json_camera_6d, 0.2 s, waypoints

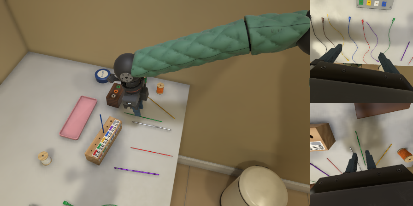R -59 25 865, 10 63 77, 23 -77 60, 25. L -190 329 450, -7 60 80, 37 -73 58, 110. Camera 753, 7 -60 -80
{"right": {"position": [-0.059, 0.025, 0.865], "rotation": [-0.967, -0.122, 0.223, 0.235, -0.768, 0.595], "gripper": 0.025}, "left": {"position": [-0.190, 0.329, 0.450], "rotation": [-0.926, -0.337, 0.171, 0.371, -0.725, 0.580], "gripper": 0.110}}

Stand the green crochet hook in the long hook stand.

{"right": {"position": [-0.060, 0.033, 0.878], "rotation": [-0.967, -0.122, 0.223, 0.234, -0.769, 0.595], "gripper": 0.025}, "left": {"position": [-0.191, 0.329, 0.450], "rotation": [-0.926, -0.337, 0.172, 0.371, -0.725, 0.580], "gripper": 0.110}}
